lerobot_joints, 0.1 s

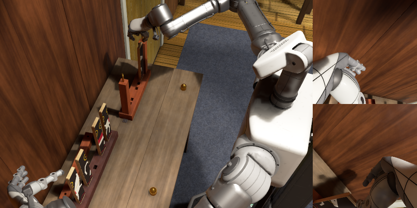R joints 71 77 -76 113 46 -62 49, 702 -374 323, 11 -32 -94, 98 20 5, 20, tips 14 26 134, 17 77 136, 7 47 80, -11 43 71. L joints 31 52 27 104 86 -94 71, 618 435 488, 12 -91 -40, -92 -25 29, 104, tips 9 10 133, 25 -112 135, 7 -113 135, -11 -113 131. Torso joints 799. Base. Camera 155 692 1305, 25 -58 -78, -92 -39 0
{"right_j1.pos": 70.8, "right_j2.pos": 76.6, "right_j3.pos": -76.4, "right_j4.pos": 112.8, "right_j5.pos": 46.4, "right_j6.pos": -61.8, "right_j7.pos": 49.4, "right_grip.pos": 19, "right_thumb_x.pos": 14.5, "right_thumb_y.pos": 25.6, "right_thumb_z.pos": 134.0, "right_index_x.pos": 16.7, "right_index_y.pos": 76.5, "right_index_z.pos": 135.7, "right_middle_x.pos": 6.6, "right_middle_y.pos": 46.9, "right_middle_z.pos": 80.3, "right_ring_x.pos": -10.8, "right_ring_y.pos": 43.5, "right_ring_z.pos": 71.3, "left_j1.pos": 30.8, "left_j2.pos": 52.0, "left_j3.pos": 26.8, "left_j4.pos": 103.9, "left_j5.pos": 85.6, "left_j6.pos": -93.6, "left_j7.pos": 70.6, "left_grip.pos": 100, "left_thumb_x.pos": 8.8, "left_thumb_y.pos": 9.9, "left_thumb_z.pos": 133.1, "left_index_x.pos": 24.9, "left_index_y.pos": -112.4, "left_index_z.pos": 134.9, "left_middle_x.pos": 6.5, "left_middle_y.pos": -112.6, "left_middle_z.pos": 135.3, "left_ring_x.pos": -11.3, "left_ring_y.pos": -113.2, "left_ring_z.pos": 131.3, "t1.pos": 799.4, "forward.pos": 0.0, "left.pos": 0.0, "turn_left.pos": 0.0}

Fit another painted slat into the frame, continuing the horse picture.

{"right_j1.pos": 75.5, "right_j2.pos": 75.1, "right_j3.pos": -76.7, "right_j4.pos": 114.7, "right_j5.pos": 50.7, "right_j6.pos": -64.8, "right_j7.pos": 51.6, "right_grip.pos": 19, "right_thumb_x.pos": 14.7, "right_thumb_y.pos": 26.2, "right_thumb_z.pos": 133.8, "right_index_x.pos": 16.5, "right_index_y.pos": 76.8, "right_index_z.pos": 134.8, "right_middle_x.pos": 6.5, "right_middle_y.pos": 47.5, "right_middle_z.pos": 80.1, "right_ring_x.pos": -10.8, "right_ring_y.pos": 43.5, "right_ring_z.pos": 71.4, "left_j1.pos": 30.8, "left_j2.pos": 52.1, "left_j3.pos": 26.8, "left_j4.pos": 103.8, "left_j5.pos": 85.6, "left_j6.pos": -93.6, "left_j7.pos": 70.6, "left_grip.pos": 100, "left_thumb_x.pos": 8.8, "left_thumb_y.pos": 9.9, "left_thumb_z.pos": 133.1, "left_index_x.pos": 24.9, "left_index_y.pos": -112.5, "left_index_z.pos": 134.8, "left_middle_x.pos": 6.5, "left_middle_y.pos": -112.5, "left_middle_z.pos": 135.3, "left_ring_x.pos": -11.3, "left_ring_y.pos": -113.2, "left_ring_z.pos": 131.3, "t1.pos": 799.0, "forward.pos": 0.0, "left.pos": 0.0, "turn_left.pos": 0.0}
